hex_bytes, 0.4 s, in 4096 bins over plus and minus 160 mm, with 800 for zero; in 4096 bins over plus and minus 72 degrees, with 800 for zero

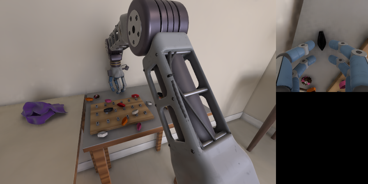R -125 314 623, 0 100 1, 71 1 -71, 28, tips 19 -22 146, 18 22 147, -18 22 146, -18 -22 146. Base. Head -19 28. Camera 344, 0 47 88, 100 0 0

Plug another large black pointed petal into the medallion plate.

8017FC85E800800800C5C800800800800800800800800800800800800800800800800800
